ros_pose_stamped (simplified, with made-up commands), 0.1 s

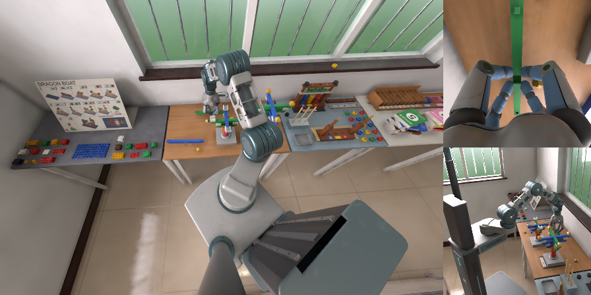R 585 -233 783, 1 0 -100, -16 99 0, 22, tips 0 -21 156, 20 0 156, 0 21 156, -21 0 156. Base. Head -36 61. Camera -7 124 1530, 39 -29 -88, -59 -80 0
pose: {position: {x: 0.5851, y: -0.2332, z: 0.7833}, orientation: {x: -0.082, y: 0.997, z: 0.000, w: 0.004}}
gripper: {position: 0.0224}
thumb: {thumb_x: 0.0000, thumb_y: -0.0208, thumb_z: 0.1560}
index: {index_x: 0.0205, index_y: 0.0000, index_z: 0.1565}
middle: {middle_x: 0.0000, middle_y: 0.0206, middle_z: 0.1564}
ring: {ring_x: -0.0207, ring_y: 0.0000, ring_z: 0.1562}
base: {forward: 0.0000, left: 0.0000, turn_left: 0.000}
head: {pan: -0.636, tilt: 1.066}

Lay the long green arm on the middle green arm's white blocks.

pose: {position: {x: 0.5807, y: -0.2325, z: 0.8312}, orientation: {x: -0.087, y: 0.996, z: 0.000, w: 0.004}}
gripper: {position: 0.0076}
thumb: {thumb_x: 0.0000, thumb_y: -0.0058, thumb_z: 0.1490}
index: {index_x: -0.0045, index_y: 0.0000, index_z: 0.1425}
middle: {middle_x: 0.0000, middle_y: -0.0034, middle_z: 0.1424}
ring: {ring_x: 0.0033, ring_y: 0.0000, ring_z: 0.1422}
